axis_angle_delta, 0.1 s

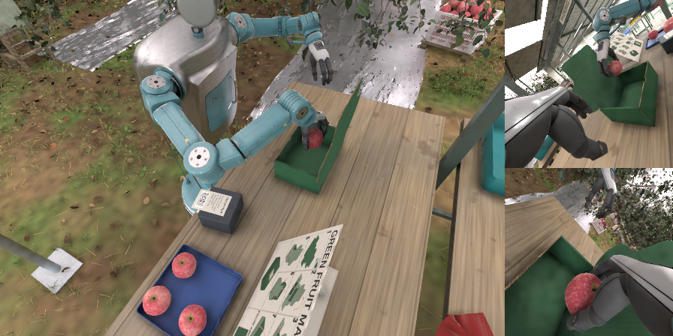R 569 -79 168, 18 -4 -98, 26 97 1, 61, tips 16 1 125, 21 78 125, 4 76 126. L 494 208 203, 24 -23 -94, -68 65 -33, 59, tips 15 -10 124, 22 -84 125, 4 -84 125. Base. Camera 698 -720 810, -32 54 -78, 89 44 -6

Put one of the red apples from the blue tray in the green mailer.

right position: 0.8 5.6 -0.5; rotation: -0.02 -0.35 0.94 3.2; gripper: 4.6; thumb: 0.0 1.1 0.1; index: 0.0 -0.8 -0.1; middle: 0.0 -0.4 -0.1
left position: 0.0 0.0 0.0; rotation: -0.92 -0.27 -0.30 0.1; gripper: 6.0; thumb: 0.0 0.0 0.0; index: 0.0 0.0 0.0; middle: 0.0 0.0 0.0
